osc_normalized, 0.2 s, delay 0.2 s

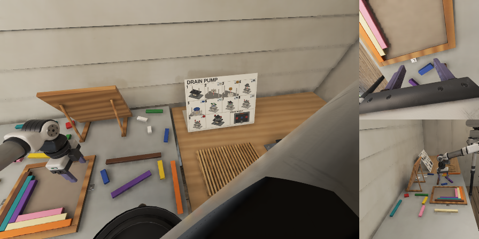R 668 155 100, -10 4 -99, 87 -48 -10, 73. Base. Camera 236 -44 658, 57 -38 -73, -56 -83 0

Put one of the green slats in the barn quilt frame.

[0.025, -0.292, -0.015, -0.012, -0.026, -0.018, -0.32, 0.000, 0.000, 0.000]
